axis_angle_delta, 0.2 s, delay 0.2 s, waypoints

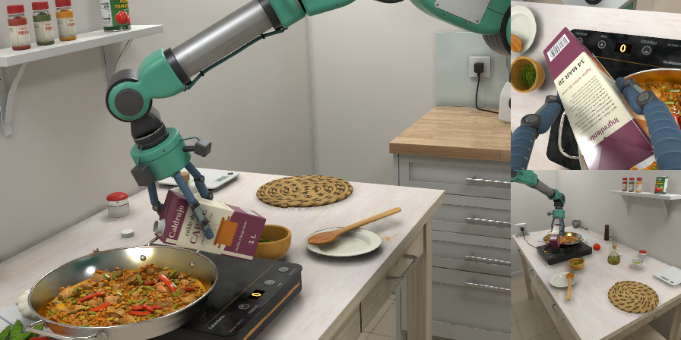R 240 787 187, 6 -36 -93, -99 -15 0, 83. Camera -1115 1041 700, 92 -26 -28, -29 -96 -7

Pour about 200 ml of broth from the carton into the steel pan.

position: -0.1 0.0 0.1; rotation: -1.00 0.03 0.00 2.1; gripper: 7.3
